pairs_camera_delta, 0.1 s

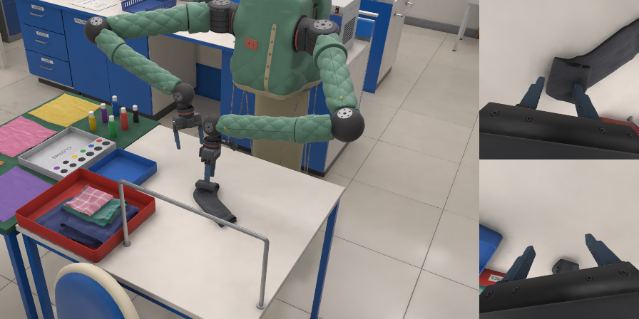R -204 -65 2140, 9 94 32, 90 -21 38, 91. L -118 65 2021, -10 94 33, -24 30 -92, 52. Base. Camera 1242, 4 -83 -56

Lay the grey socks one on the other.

R: position x=+0 y=+0 z=+0 | L: position x=+0 y=+10 z=+7 rotation rx=-1.5 ry=-0.3 rz=+0.3 grip=-3 | base forward=+0 left=+0 turn_left=+0.0
